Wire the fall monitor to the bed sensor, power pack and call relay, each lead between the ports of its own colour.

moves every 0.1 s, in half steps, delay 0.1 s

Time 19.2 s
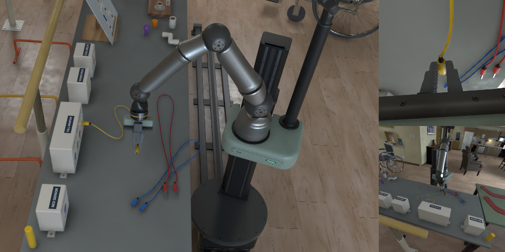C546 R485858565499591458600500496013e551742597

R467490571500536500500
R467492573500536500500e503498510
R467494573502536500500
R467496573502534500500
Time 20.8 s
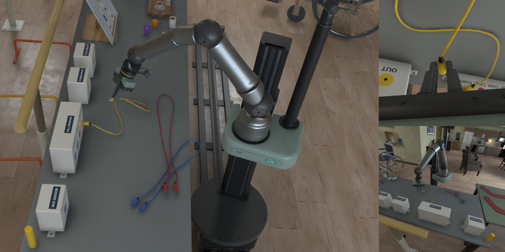C546 R456855630461591483541500409013e543748608

R463508571500536500500
R463510569500534500500
R463514555502530502500
R465518543502526502500
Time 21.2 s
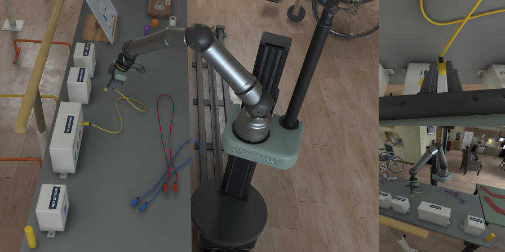C546 R448857647459591493514499401013e536754610

R473518524500516500500
R481516507500506500500
hold
hold
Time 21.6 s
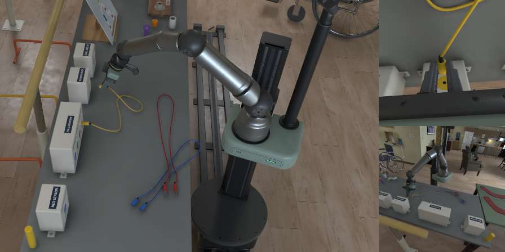C546 R442861653458591499501500400013e531761610

R500500500
R500502500
hold
hold
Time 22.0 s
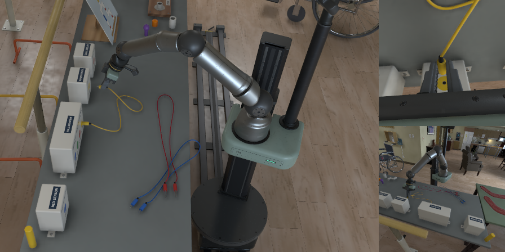C546 R441861652458591500501500400013e530761610

R492500499
R482500498
R472500500
R470500500
